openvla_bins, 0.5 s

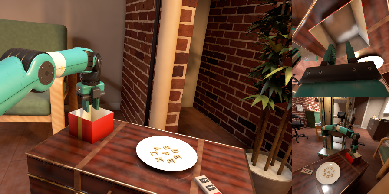R -223 40 854, -10 92 38, 74 -19 65, 30. Camera 925, 9 -94 -32

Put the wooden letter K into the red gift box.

120 141 127 121 74 107 81
